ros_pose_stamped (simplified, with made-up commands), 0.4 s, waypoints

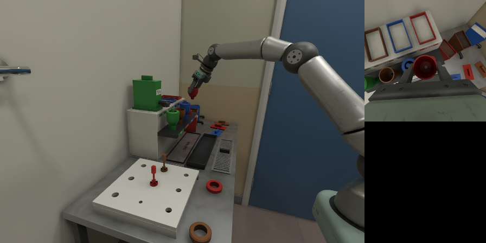R 673 -392 304, 49 -18 -85, -28 -96 4, 57. Base. Camera 438 548 437, 28 -91 -31, -95 -31 3
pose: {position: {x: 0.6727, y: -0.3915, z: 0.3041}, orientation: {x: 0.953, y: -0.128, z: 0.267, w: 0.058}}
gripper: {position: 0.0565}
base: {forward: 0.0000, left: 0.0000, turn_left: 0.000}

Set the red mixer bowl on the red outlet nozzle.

pose: {position: {x: 0.6983, y: -0.4337, z: 0.2418}, orientation: {x: 0.958, y: -0.116, z: 0.259, w: 0.035}}
gripper: {position: 0.0465}
base: {forward: -0.0002, left: 0.0000, turn_left: 0.000}
